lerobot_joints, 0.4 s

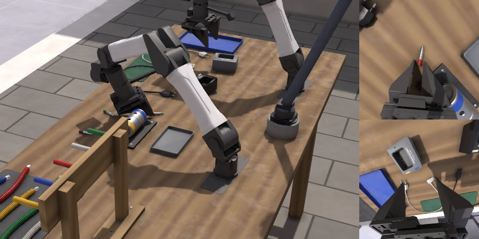R joints 1 27 72 83 92 1, 398 -297 115, -4 -3 -100, 0 100 -3, 75. L joints 13 48 69 78 71 51, 410 128 16, -30 -27 -91, -65 76 -1, 24. Camera -459 1596 984, 40 -77 -51, -88 -47 3
{"right_j1.pos": 1.2, "right_j2.pos": 27.3, "right_j3.pos": 72.5, "right_j4.pos": 82.8, "right_j5.pos": 91.7, "right_j6.pos": 1.4, "right_grip.pos": 100, "left_j1.pos": 13.1, "left_j2.pos": 48.0, "left_j3.pos": 68.6, "left_j4.pos": 77.9, "left_j5.pos": 70.8, "left_j6.pos": 51.0, "left_grip.pos": 31}

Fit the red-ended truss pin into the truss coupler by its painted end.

{"right_j1.pos": 1.2, "right_j2.pos": 27.3, "right_j3.pos": 72.5, "right_j4.pos": 82.8, "right_j5.pos": 91.7, "right_j6.pos": 1.4, "right_grip.pos": 100, "left_j1.pos": 13.0, "left_j2.pos": 48.3, "left_j3.pos": 68.5, "left_j4.pos": 77.7, "left_j5.pos": 70.8, "left_j6.pos": 50.8, "left_grip.pos": 20}
